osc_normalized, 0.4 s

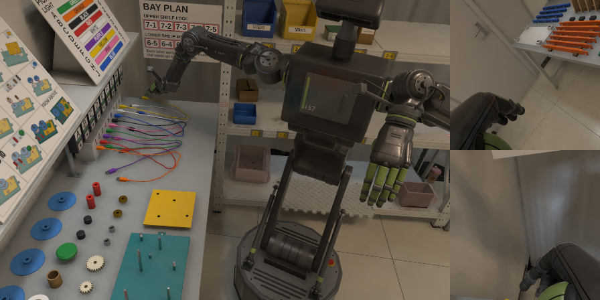R -115 -867 44, 14 -69 -71, -96 -27 8, 10, tips 15 29 124, 15 65 125, 7 43 74, -10 40 66, -22 39 59. L 459 178 373, 0 0 -100, -100 0 0, 96, tips 15 12 123, 21 -106 124, 4 -106 125, -13 -107 122, -28 -104 102. Base. Camera 1153 124 889, -73 -32 -60, -44 90 6

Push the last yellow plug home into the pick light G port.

[0.008, -0.007, 0.002, 0.000, 0.000, 0.000, 0.79, 0.000, 0.000, 0.000, 0.000, 0.000, 0.000, 0.000, 0.000, 0.000, 0.000, 0.000, 0.000, 0.000, 0.000, 0.000, 0.002, -0.002, 0.000, 0.000, 0.000, 0.000, -1.00, 0.000, 0.000, 0.000, 0.000, 0.000, 0.000, 0.000, 0.000, 0.000, 0.000, 0.000, 0.000, 0.000, 0.000, 0.000, 0.000, 0.000, 0.000]
